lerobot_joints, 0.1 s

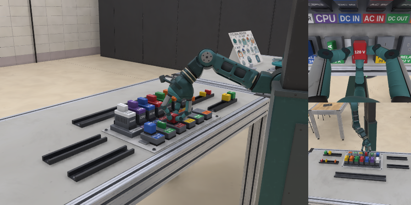R joints -89 6 105 21 -69 138, 63 422 858, 8 19 -98, 61 -79 -10, 18, tips 0 -20 150, 18 10 150, -10 6 147. Torso joints 717. Base. Camera -934 197 1245, 91 28 -31, 30 -95 2
{"j1.pos": -88.8, "j2.pos": 5.9, "j3.pos": 104.9, "j4.pos": 21.2, "j5.pos": -69.3, "j6.pos": 138.0, "grip.pos": 12, "thumb_x.pos": 0.0, "thumb_y.pos": -19.7, "thumb_z.pos": 149.9, "index_x.pos": 18.1, "index_y.pos": 10.4, "index_z.pos": 150.4, "middle_x.pos": -10.1, "middle_y.pos": 5.9, "middle_z.pos": 147.4, "t1.pos": 716.7, "forward.pos": 0.0, "left.pos": 0.0, "turn_left.pos": 0.0}

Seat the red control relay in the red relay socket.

{"j1.pos": -88.5, "j2.pos": 6.5, "j3.pos": 102.3, "j4.pos": 21.7, "j5.pos": -68.2, "j6.pos": 137.1, "grip.pos": 14, "thumb_x.pos": 0.0, "thumb_y.pos": 6.8, "thumb_z.pos": 134.0, "index_x.pos": -15.5, "index_y.pos": -8.6, "index_z.pos": 123.9, "middle_x.pos": 15.8, "middle_y.pos": -9.1, "middle_z.pos": 124.6, "t1.pos": 715.7, "forward.pos": 0.0, "left.pos": 0.0, "turn_left.pos": 0.0}
